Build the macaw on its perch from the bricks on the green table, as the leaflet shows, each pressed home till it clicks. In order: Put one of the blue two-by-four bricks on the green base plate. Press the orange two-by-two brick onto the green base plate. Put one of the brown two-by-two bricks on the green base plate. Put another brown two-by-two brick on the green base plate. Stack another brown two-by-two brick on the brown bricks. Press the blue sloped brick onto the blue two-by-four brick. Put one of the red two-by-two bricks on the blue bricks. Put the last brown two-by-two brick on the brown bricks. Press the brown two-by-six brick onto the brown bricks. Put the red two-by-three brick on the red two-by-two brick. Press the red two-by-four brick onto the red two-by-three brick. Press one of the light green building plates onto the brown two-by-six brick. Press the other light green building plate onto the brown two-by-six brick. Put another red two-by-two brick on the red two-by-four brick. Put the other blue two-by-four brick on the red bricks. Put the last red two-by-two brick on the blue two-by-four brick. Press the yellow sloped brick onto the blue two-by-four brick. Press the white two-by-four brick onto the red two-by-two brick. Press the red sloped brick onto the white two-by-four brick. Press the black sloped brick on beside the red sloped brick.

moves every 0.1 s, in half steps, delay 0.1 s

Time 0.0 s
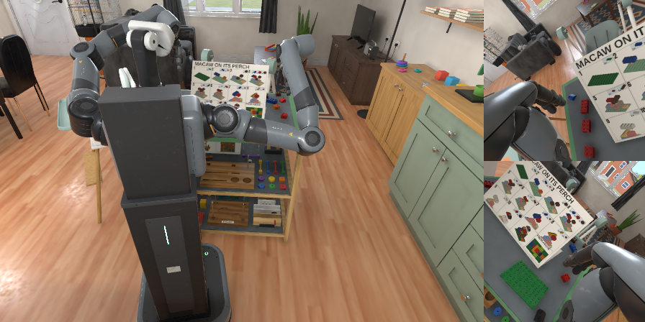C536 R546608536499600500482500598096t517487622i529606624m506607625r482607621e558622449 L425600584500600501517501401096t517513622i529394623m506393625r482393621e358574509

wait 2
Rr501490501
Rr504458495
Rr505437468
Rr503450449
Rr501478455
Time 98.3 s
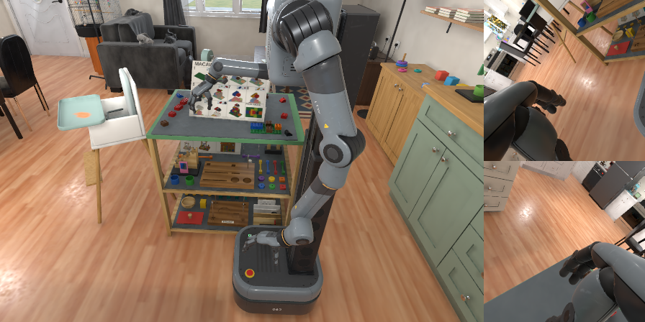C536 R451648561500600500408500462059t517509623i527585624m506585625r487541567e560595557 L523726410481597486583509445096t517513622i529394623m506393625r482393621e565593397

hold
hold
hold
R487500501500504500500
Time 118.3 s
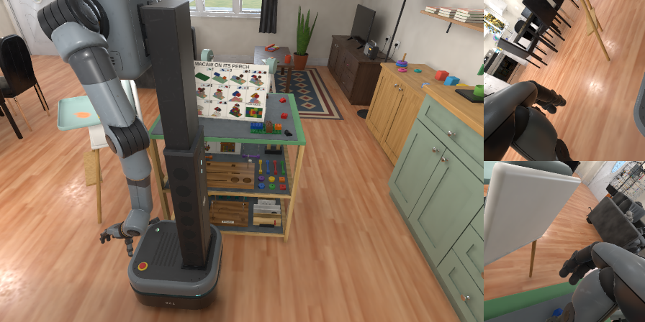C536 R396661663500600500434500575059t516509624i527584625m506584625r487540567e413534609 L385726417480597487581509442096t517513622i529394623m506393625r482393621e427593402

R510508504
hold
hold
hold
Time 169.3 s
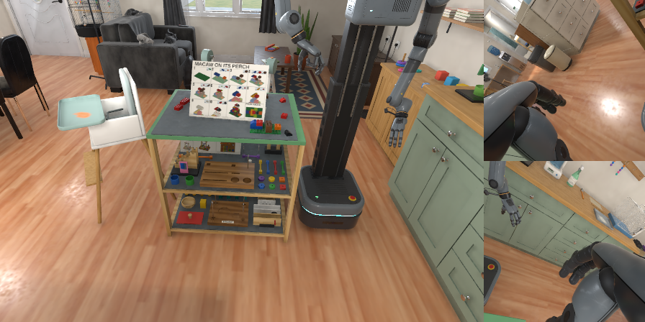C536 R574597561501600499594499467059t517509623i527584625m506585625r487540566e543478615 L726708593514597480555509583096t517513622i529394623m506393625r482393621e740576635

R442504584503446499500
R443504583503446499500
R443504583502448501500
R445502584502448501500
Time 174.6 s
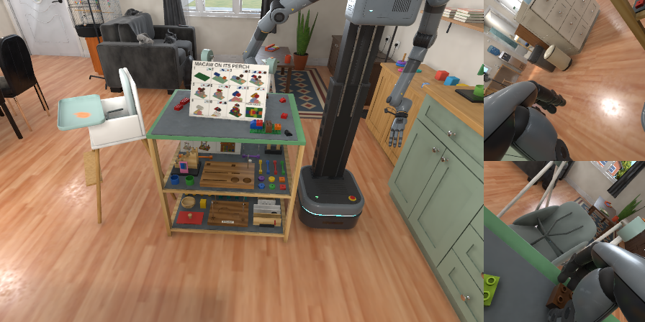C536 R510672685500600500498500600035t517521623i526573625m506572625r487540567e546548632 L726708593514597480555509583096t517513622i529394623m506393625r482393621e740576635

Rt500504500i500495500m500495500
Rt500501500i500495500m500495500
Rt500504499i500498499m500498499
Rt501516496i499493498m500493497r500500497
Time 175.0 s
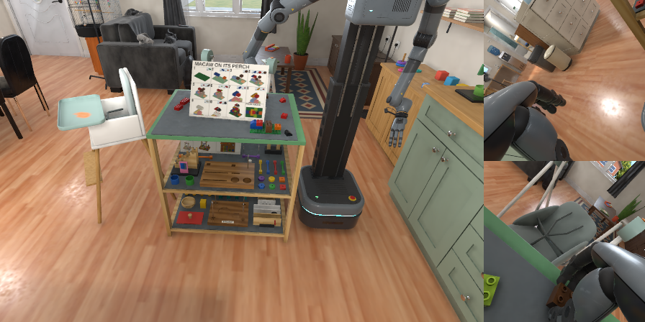C536 R510672685500600500498500600029t517522624i525568625m506567625r487540567e546548632 L726708593514597480555509583096t517513622i529394623m506393625r482393621e740576635

Rt503528492i499489497m500489495
Rt503531490i499486496m500486494r500500497
Ri499485496m500485494r500500497
Rt503530490i499484495m500484494r500500497
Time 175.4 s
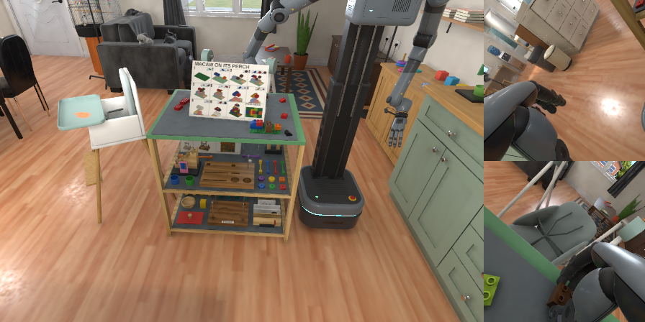C536 R510672685500600500498500600026t517525623i525567624m506567624r487540564e546548632 L726708593514597480555509583096t517513622i529394623m506393625r482393621e740576635

Rt504530490r500500497
Rr500500497
hold
Rr500501497
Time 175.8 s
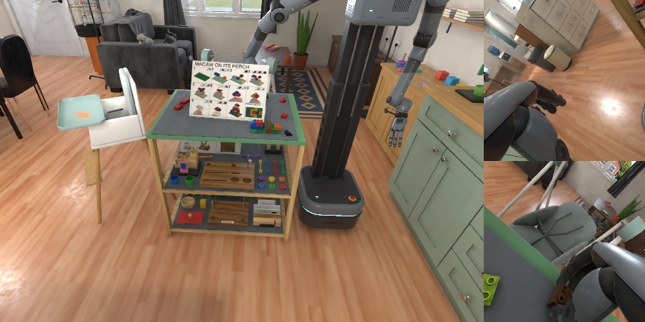C536 R510672685500600500498500600025t516524623i525567624m506566625r487540560e546548632 L726708593514597480555509583096t517513622i529394623m506393625r482393621e740576635

hold
hold
Rr500501499
hold
R500496500
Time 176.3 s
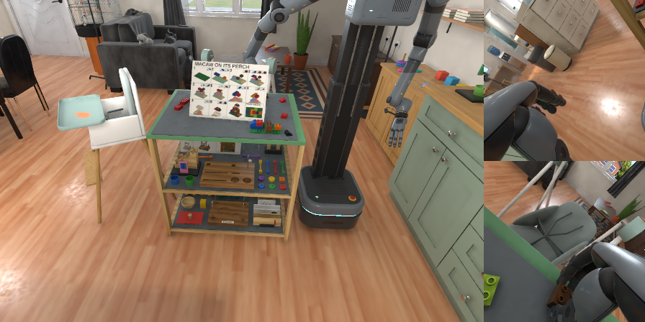C536 R510672685500600500498500600025t516524623i525567624m506566625r487542557e546548632 L726708593514597480555509583096t517513622i529394623m506393625r482393621e740576635

R500486500
R501470498
R503446492500502500500
R504420482500506500500
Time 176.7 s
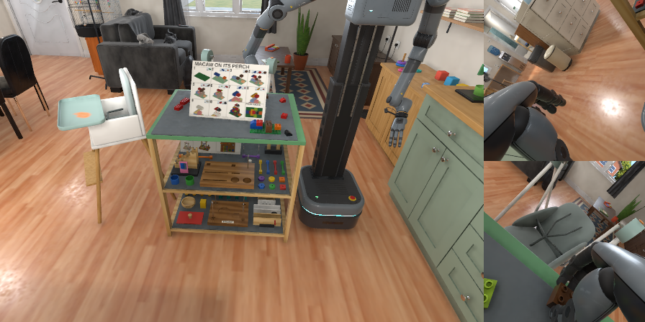C536 R510667685499600500498500600025t516524623i525567624m506566625r487542557e543544631 L726708593514597480555509583096t517513622i529394623m506393625r482393621e740576635

R511402467498512499500
R519394455498518499500
R521390447499522497500
R521390447499524497500
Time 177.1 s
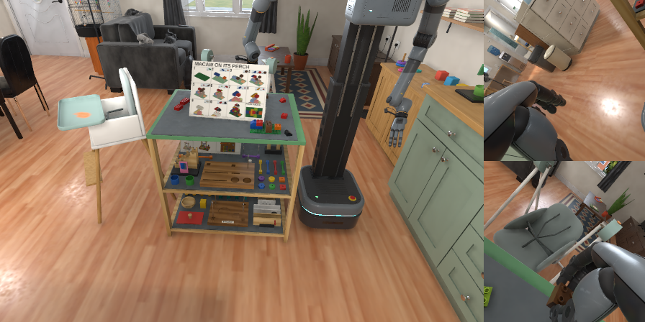C536 R513646678499600500509500600025t516524623i525567624m506566625r487542557e535522622 L726708593514597480555509583096t517513622i529394623m506393625r482393621e740576635

R522394446499526497500
R523396444501528498500
R522400438501530498500
R524404432499530497500
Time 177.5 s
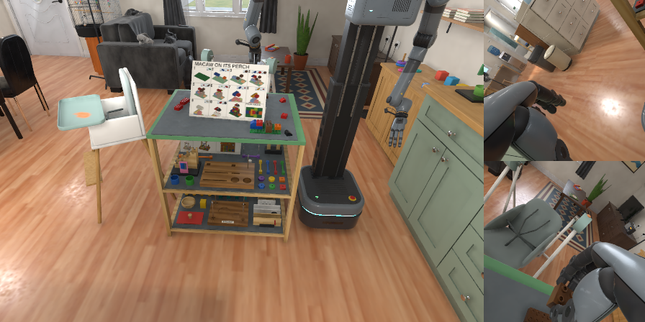C536 R517623666499600501528500596025t516524623i525567624m506566625r487542557e534499614 L726708593514597480555509583096t517513622i529394623m506393625r482393621e740576635

R526414422498532499500
R526424413498534499500
R527438404499534497500
R526450398499536497500e531450489
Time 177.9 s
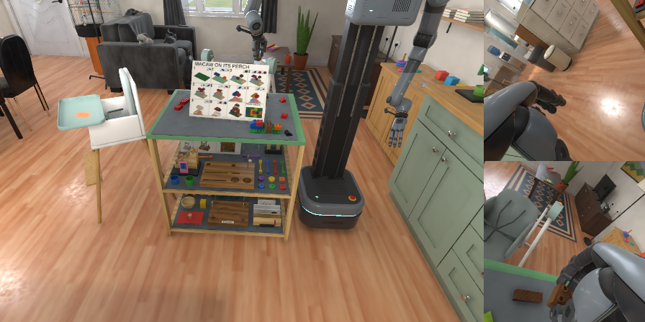C536 R523605649498600500550500587025t516524623i525567624m506566625r487542557e541479607 L726708593514597480555509583096t517513622i529394623m506393625r482393621e740576635

R522454393499536497500
R518458393498536499500
R516460392498536499500
R516466387499536497500
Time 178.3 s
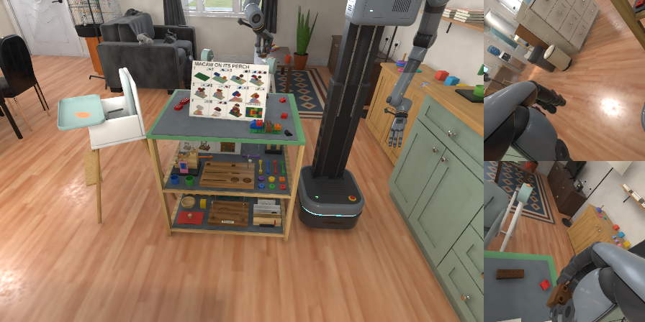C536 R528596627499600500571501571025t516524623i525567624m506566625r487542557e548470604 L726708593514597480555509583096t517513622i529394623m506393625r482393621e740576636

R515484386499536497500
R512506387500536500500
R513540400500536500500
R513570411498536499500
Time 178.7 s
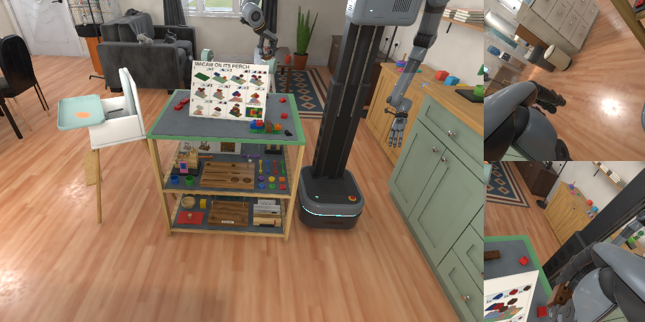C536 R531594603499600501587500550025t516524623i525567624m506566625r487542557e548469603 L726708593514597480555509583096t517513622i529394623m506393625r482393621e740576636

R510592428498534499500
R508602442497532501500t505531489r500501500
R512608451497532501500
R512608455497530501500
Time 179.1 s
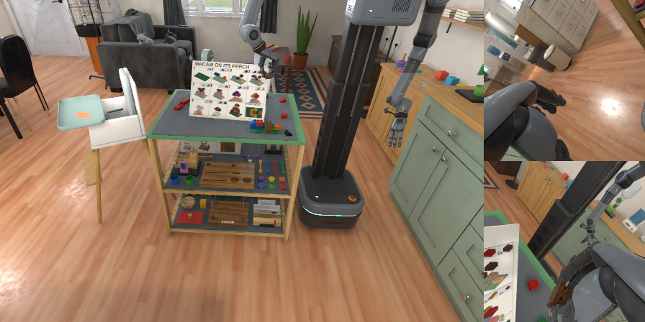C536 R533614589500600501596500527025t517524623i525567624m506566625r486543557e538487606 L726708593514597480555509583096t517513622i529394623m506393625r482393621e740576636

R509612459499528502500
R510612461499526502500
R512610462499524502500
R510604466499520502500
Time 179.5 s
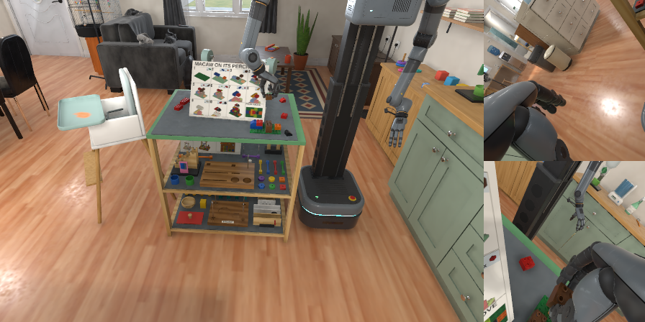C536 R536638580501600501600499507025t517524623i525567624m506566625r486543557e533512610 L726708593514597480555509583096t517513622i529394623m506393625r482393621e740576636

R506586471499514502500
R506568480499510502500
R504544486499506502500
R503526492499504502500
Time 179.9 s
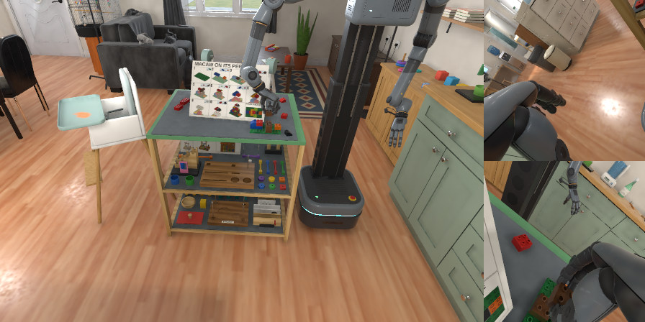C536 R537656574501600501600499497025t517524623i525567624m506566625r486543557e535533608 L726708593514597480555509583096t517513622i529394623m506393625r482393621e740576636

R502512497
hold
R500500500
hold
R500500500
R501508506500498500500
